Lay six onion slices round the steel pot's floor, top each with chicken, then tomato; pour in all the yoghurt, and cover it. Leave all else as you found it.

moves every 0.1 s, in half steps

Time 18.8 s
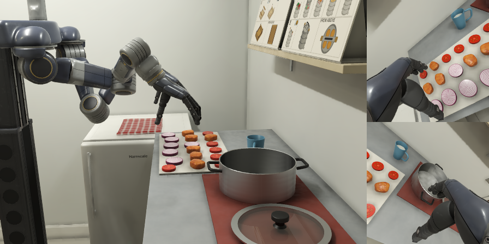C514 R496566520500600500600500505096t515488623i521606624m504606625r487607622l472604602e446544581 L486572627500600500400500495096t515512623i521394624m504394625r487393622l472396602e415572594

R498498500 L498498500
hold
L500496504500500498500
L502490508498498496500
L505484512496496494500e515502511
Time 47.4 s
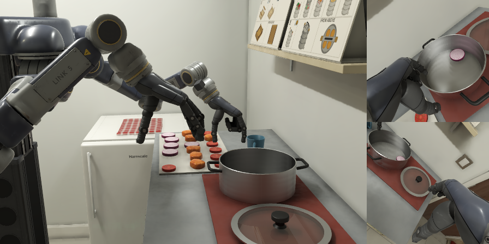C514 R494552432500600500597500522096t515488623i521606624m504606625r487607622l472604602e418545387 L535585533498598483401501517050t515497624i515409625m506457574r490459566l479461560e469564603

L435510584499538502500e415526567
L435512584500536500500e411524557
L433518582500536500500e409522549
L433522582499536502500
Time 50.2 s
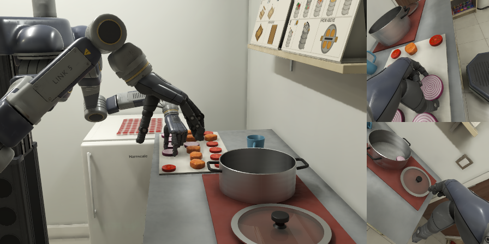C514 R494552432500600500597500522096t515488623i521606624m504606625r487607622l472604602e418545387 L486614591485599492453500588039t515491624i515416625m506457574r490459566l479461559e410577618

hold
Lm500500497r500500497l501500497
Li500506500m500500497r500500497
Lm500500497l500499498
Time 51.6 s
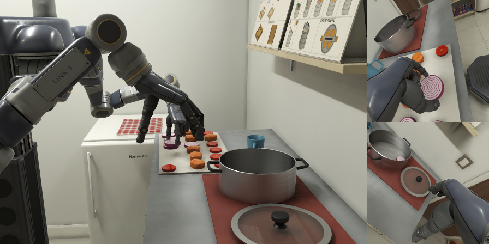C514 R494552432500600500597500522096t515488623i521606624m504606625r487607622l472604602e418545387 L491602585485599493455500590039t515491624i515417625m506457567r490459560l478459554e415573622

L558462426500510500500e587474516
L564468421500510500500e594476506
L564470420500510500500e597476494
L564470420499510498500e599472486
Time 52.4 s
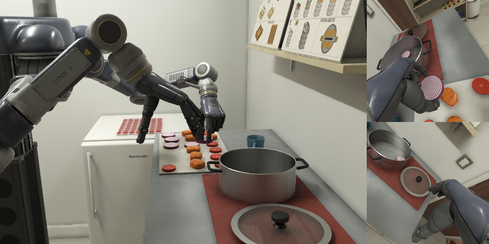C514 R494552432500600500597500522096t515488623i521606624m504606625r487607622l472604602e418545387 L520589551483598496470499596039t515491624i515417625m506457567r490459560l478459554e457560617

L558478414499512498500
L552484410501512498500
L545494406500512500500
L542500403499514498500
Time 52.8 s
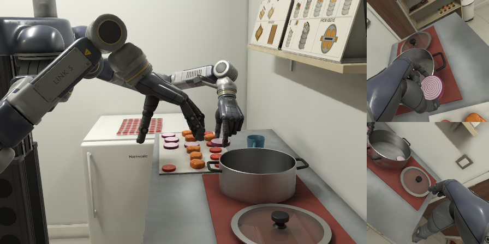C514 R494552432500600500597500522096t515488623i521606624m504606625r487607622l472604602e418545387 L531586531482598497480499598039t515491624i515417625m506457567r490459560l478459554e475554603

L540502403499514498500e559470416
L538502409501514498500
L529502427501512498500
L520502447498508499500
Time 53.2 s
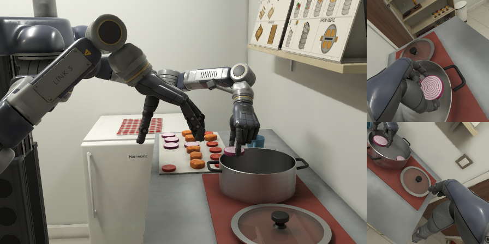C514 R494552432500600500597500522096t515488623i521606624m504606625r487607622l472604602e418545387 L539587512482598499490499599039t515491624i515417625m506457567r490459560l478459554e486548585

L508500475
hold
hold
hold
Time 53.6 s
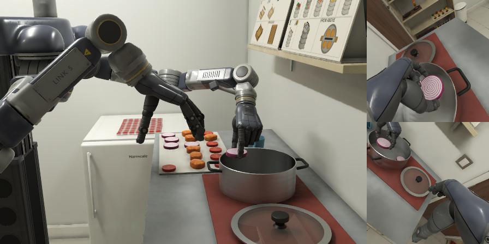C514 R494552432500600500597500522096t515488623i521606624m504606625r487607622l472604602e418545387 L540587510483598498490500600039t515491624i515417625m506457567r490459560l478459554e487547581

L498500501501500498500
hold
L496512501
L493534504
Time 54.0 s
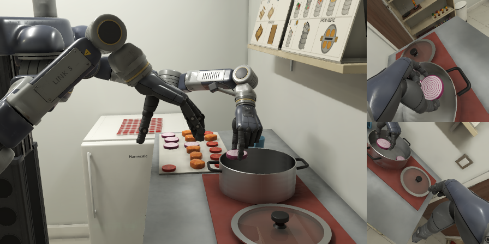C514 R494552432500600500597500522096t515488623i521606624m504606625r487607622l472604602e418545387 L540589510483599499490500600039t515491624i515417625m506457567r490459560l478459554e487548581

L490560506
L488580505e486536498
L487584503e486534496
L487570503e489530495
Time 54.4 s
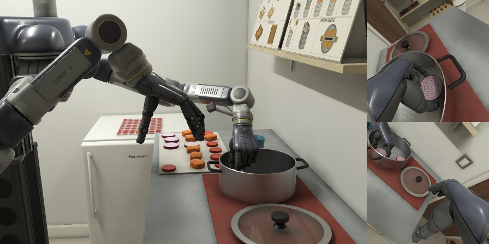C514 R494552432500600500597500522096t515488623i521606624m504606625r487607622l472604602e418545387 L538606511483599499490500600039t515491624i515417625m506457567r490459560l478459554e484555581

L489550501e491522494
L493534502
L495518503t500497500i500503500
L498506501t499500500i500501500
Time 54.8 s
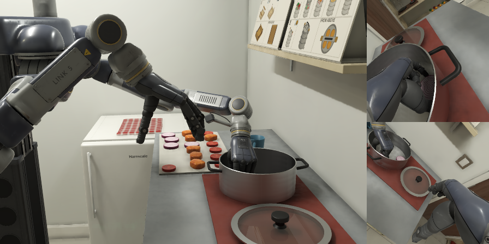C514 R494552432500600500597500522096t515488623i521606624m504606625r487607622l472604602e418545387 L537613511483599499490500600039t515491624i515417625m506457567r490459560l478459554e483559581

Lt500502500i500498500
Lt500503500i500497500
L497500503t500504500i500496500
Lt500503500
Lt500501500i500497500m500500503r500500502l500500502
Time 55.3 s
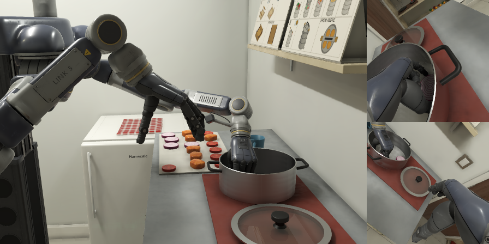C514 R494552432500600500597500522096t515488623i521606624m504606625r487607622l472604602e418545387 L537613511483599499490500600045t515495624i515413625m506457567r490459560l478459554e483559581

L498498501m500500504
Li500499500m500500505r500500503
Lm500500504l500500502
Lr500500502
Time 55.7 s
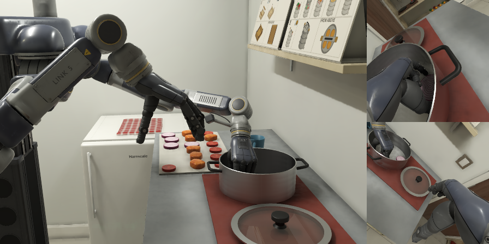C514 R494552432500600500597500522096t515488623i521606624m504606625r487607622l472604602e418545387 L537613511483599499490500600046t515495624i515412625m506457572r490459563l478459557e483559581

Lr500500502
Lm500500501r500500502
L498482501l500501501
L499456502r500501501
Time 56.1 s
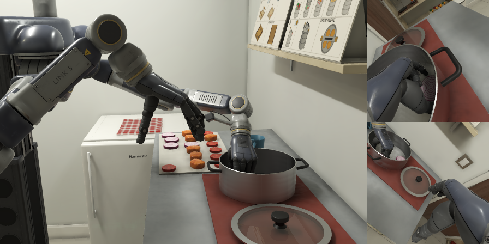C514 R494552432500600500597500522096t515488623i521606624m504606625r487607622l472604602e418545387 L537611511483599499490500600046t515495624i515412625m506457574r490459565l478460558e483558581

L506426502r500501501
L515404500l501500501e521452499
L514396508t500503500i500497500l501500501e522444502
L510400523500498500500e515450512
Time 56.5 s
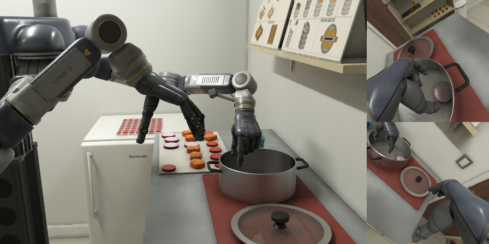C514 R494552432500600500597500522096t515488623i521606624m504606625r487607622l472604602e418545387 L540590512483599499490500600048t515496624i515410625m506457574r490460566l479460559e486549582

L497426551499492502500e498474541
L480466584499488502500l500501500e473506572
L467498605500486500500e454526589
L463508610500486500500e444530587
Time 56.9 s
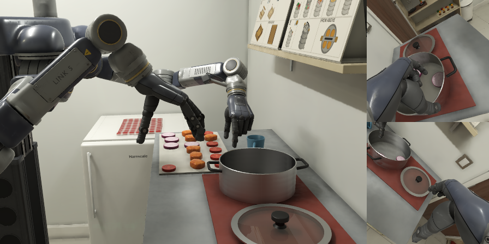C514 R494552432500600500597500522096t515488623i521606624m504606625r487607622l472604602e418545387 L536584530484599497481500598050t515498624i515409625m506457574r490460566l479461559e481549596

L460510607500486500500e440528580
L457512602500486500500e433528574
L451516601499486502500e427530566
L446518598499486502500e421532558
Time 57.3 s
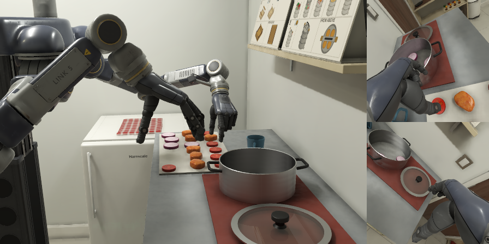C514 R494552432500600500597500522096t515488623i521606624m504606625r487607622l472604602e418545387 L528587549484599495471500596050t515498624i515409625m506457574r490460566l479461559e466556613

L442520595500484500500e414530552
L440520594500484500500
L439522594501486502500
L437522591501486502500
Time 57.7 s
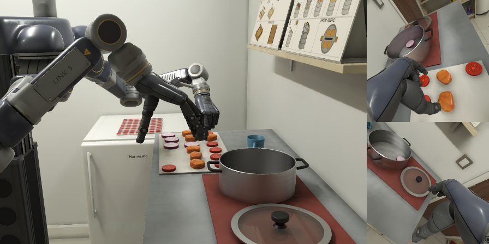C514 R494552432500600500597500522096t515488623i521606624m504606625r487607622l472604602e418545387 L515591570485599493460500592050t515498624i515409625m506457574r490460566l479461559e446563622

L437522591500486500500e410522520
L439522592500486500500e412518514
L439522592500486500500e416516507
L439522592500484500500
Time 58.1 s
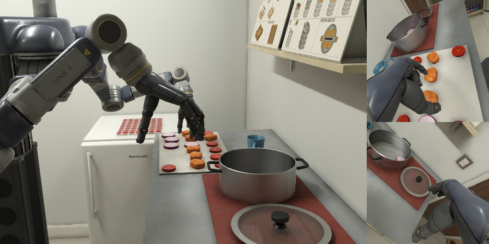C514 R494552432500600500597500522096t515488623i521606624m504606625r487607622l472604602e418545387 L500597592486599491449501586050t515498624i515409625m506457574r490460566l479461559e426568625

L439522592501484502500
L440522590501486502500
L446518579500488500500
L459514562500490500500e459498498
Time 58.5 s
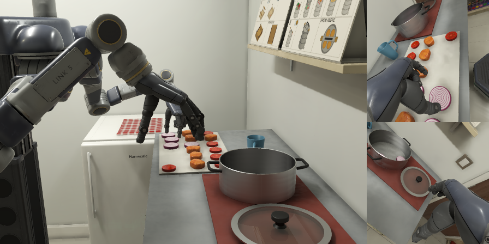C514 R494552432500600500597500522096t515488623i521606624m504606625r487607622l472604602e418545387 L489601608487599489441501581050t515498624i515409625m506457574r490460566l479461559e411571623

L473508539
L488504515502498501500
hold
hold
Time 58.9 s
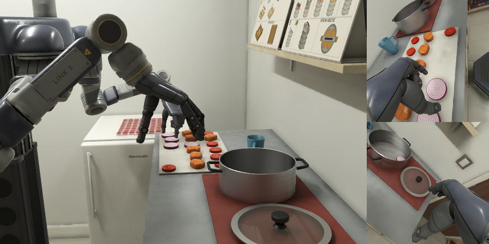C514 R494552432500600500597500522096t515488623i521606624m504606625r487607622l472604602e418545387 L485603614487599490439500579050t515498624i515409625m506457574r490460566l479461559e407570623

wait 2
L498498499
hold
L501498498
hold
